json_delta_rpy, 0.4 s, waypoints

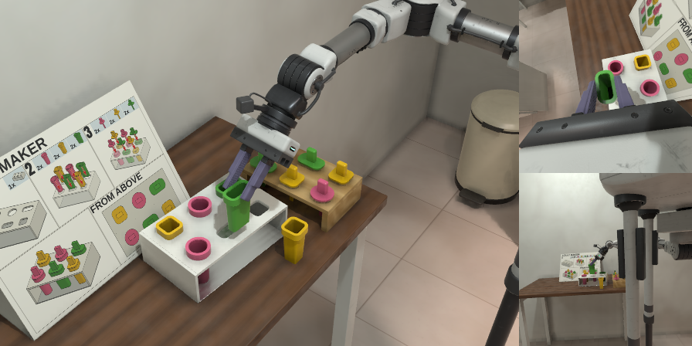R 325 675 195, -30 66 -69, 90 43 1, 32. Base. Camera -527 980 998, 71 -29 -65, -38 -92 -1

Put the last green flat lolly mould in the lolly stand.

{"arm": {"position": {"x": 21.2, "y": 12.8, "z": -6.2}, "rotation": {"roll": 0.4, "pitch": -0.1, "yaw": -1.2}, "grip": 0.17}, "base": {"forward": -0.1, "left": 0.0, "turn_left": 0.0}}
